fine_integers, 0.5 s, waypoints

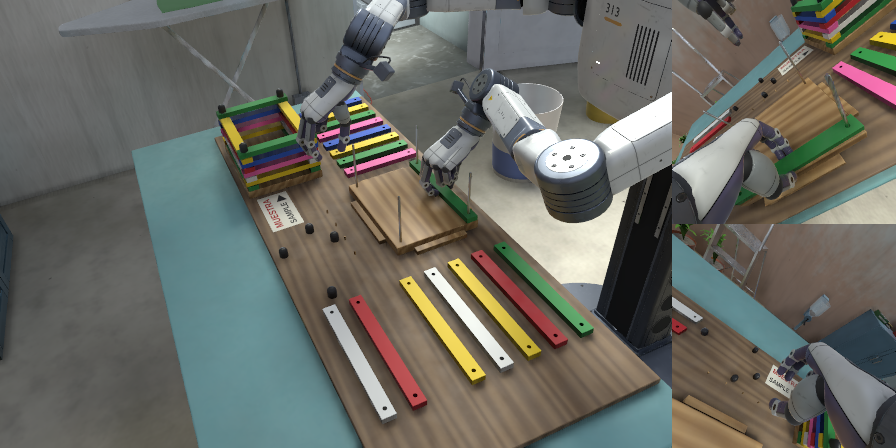R 640 -180 188, 0 0 -100, 100 1 0, 35, tips 15 22 125, 24 72 125, 6 71 125, -10 40 66, -21 39 60. L 417 -138 46, 0 -1 -100, -100 -2 0, 22, tips 14 -27 124, 24 -63 125, 7 -64 125, -10 -43 56, -22 -42 51. Base. Camera 922 716 756, -23 -75 -63, -92 37 -10
63994,-18027,18781,22143,22276,-7,3460,1511,2208,12463,2363,7214,12490,596,7123,12537,-1004,4010,6648,-2092,3901,5971,41743,-13838,4612,22351,-21965,85,2157,1420,-2693,12419,2388,-6343,12489,682,-6356,12477,-991,-4289,5613,-2207,-4217,5061,0,0,0

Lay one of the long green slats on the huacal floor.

64003,-18035,18763,22142,22275,-7,3448,1524,2207,12463,2360,7205,12467,595,7142,12543,-1016,3945,6593,-2107,3882,5958,41732,-13824,4855,22358,-21961,91,3915,1472,-2149,12416,2381,-7489,12482,621,-7495,12468,-990,-4128,6132,-2115,-3974,5643,0,1,0
